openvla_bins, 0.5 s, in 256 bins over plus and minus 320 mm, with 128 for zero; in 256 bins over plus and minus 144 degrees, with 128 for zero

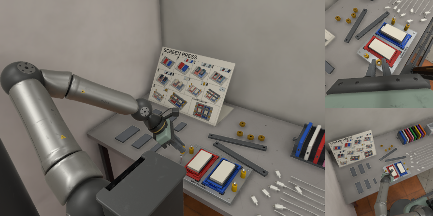R 72 146 978, 64 63 43, 2 55 -83, 16. Camera 757, -5 -84 -55

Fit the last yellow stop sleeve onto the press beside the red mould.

126 131 129 128 128 128 30
